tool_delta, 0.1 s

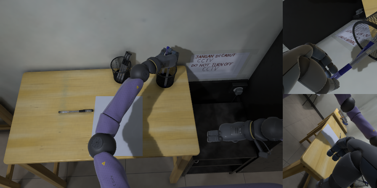R 284 896 321, -14 96 23, -99 -15 2, 60, tips 17 2 105, 26 78 107, 7 78 107. L 111 817 667, 16 22 96, -98 -5 17, 5, tips 15 -19 105, 26 -40 101, 7 -40 101. Camera 1012, -1 87 50, 100 1 0

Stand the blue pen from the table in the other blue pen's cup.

R500500500t500501500i500500500m500500500 L530500498500500500495t501491499i500503499m500503499
